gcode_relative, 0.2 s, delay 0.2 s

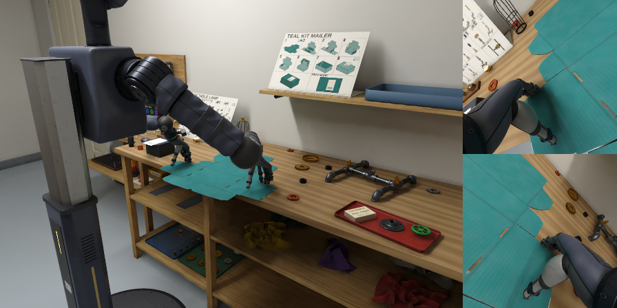R 548 -222 804, -16 -2 -99, 98 10 -16, 96, tips 15 -12 123, 21 106 124, 4 107 125, -13 107 122, -28 104 102. L 504 214 804, -16 -1 -99, -98 -10 16, 96, tips 15 12 123, 21 -106 124, 4 -107 126, -13 -107 122, -28 -104 102. Base. Camera -461 -1004 1381, 70 64 -33, 67 -74 -1

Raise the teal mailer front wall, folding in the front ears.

T1 G91 G1 X-0.1 Y0.7 Z1.9
T1 M100 (thumb) 0.1 3.9 1.0
T1 M100 (index) -0.1 -3.8 0.9
T1 M100 (ring) 0.0 -4.0 0.0
T1 M100 (little) 0.0 -3.0 2.0
T2 G91 G1 X-0.6 Y-0.7 Z1.6
T2 M100 (thumb) 0.0 -3.9 1.0
T2 M100 (index) 0.0 3.7 0.9
T2 M100 (middle) 0.3 3.4 -1.3
T2 M100 (ring) 0.0 4.0 0.0
T2 M100 (little) 0.0 3.0 2.0
